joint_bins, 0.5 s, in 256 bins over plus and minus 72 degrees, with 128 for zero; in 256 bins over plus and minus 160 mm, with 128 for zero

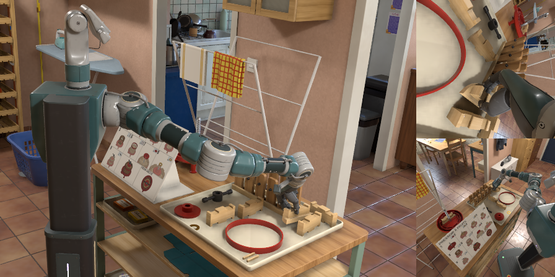R joints 108 132 -112 71 112 -63 -113, 94 -723 65, 7 -41 -91, 81 56 -19, 20, tips 15 28 124, 24 63 126, 6 63 125, -9 40 58, -21 40 53. Torso joints 751. Base. Camera -1501 -371 903, 94 -3 -35, -1 -100 5

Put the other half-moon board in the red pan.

107 129 162 147 129 113 150 13 128 130 127 128 127 127 128 127 127 127 129 126 128 129 127 128 128 128 128
